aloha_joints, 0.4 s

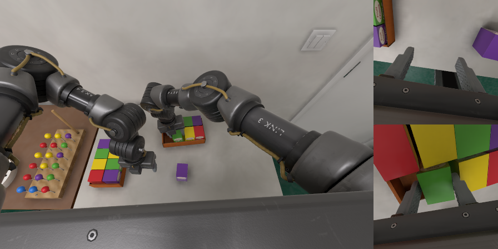R joints 73 -23 -127 42 -70 6 -22, 506 24 70, 1 -21 -98, 6 -98 21, 52. L joints 82 16 -119 129 -70 -25 15, 320 150 148, 0 0 -100, -11 -99 0, 73. Torso joints 894. Base. Head -3 58. Camera 119 -3 775, 53 -3 -85, -6 -100 0
[1.434, 0.276, -2.083, 2.260, -1.214, -0.443, 0.261, 0.67, 1.276, -0.406, -2.211, 0.731, -1.215, 0.105, -0.384, 0.47, 0.894, 0.000, 0.000, 0.000, -0.056, 1.013]

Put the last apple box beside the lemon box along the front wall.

[1.436, 0.274, -2.082, 2.261, -1.216, -0.440, 0.264, 0.67, 1.366, -0.353, -2.128, 0.888, -1.273, 0.078, -0.322, 0.48, 0.893, 0.000, 0.000, 0.000, -0.057, 1.011]
